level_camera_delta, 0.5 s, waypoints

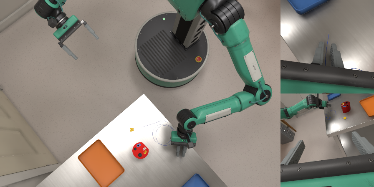R -224 992 393, 66 42 -62, -74 21 -64, 110. L 192 1250 -41, -4 70 -72, -100 1 7, 16. Camera 2121, 0 98 20, 100 0 0

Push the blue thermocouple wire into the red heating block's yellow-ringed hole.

R500500500500500500500 L501511501500500500501
